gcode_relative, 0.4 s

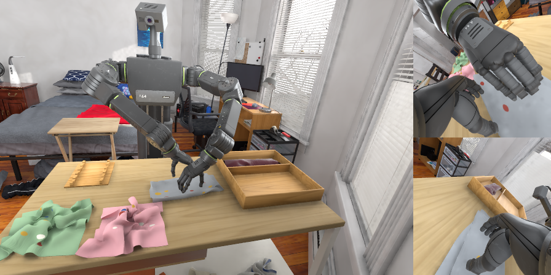R 507 95 45, -1 0 -100, -10 100 0, 59, tips 13 3 104, 18 75 105, 3 75 105, -10 76 102, -23 77 91. L 596 116 45, 1 0 -100, -10 100 0, 60, tips 13 -3 104, 17 -75 105, 3 -75 105, -11 -76 103, -23 -76 91. Base. Camera 1227 -29 499, -89 26 -37, 25 96 8

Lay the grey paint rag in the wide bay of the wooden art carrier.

T1 G91 G1 X-0.3 Y1.9 Z-16.4 A0.0 B0.1 C0.3 S59.1
T2 G91 G1 X-0.2 Y-2.3 Z-15.9 A0.0 B0.1 C0.1 S60.0
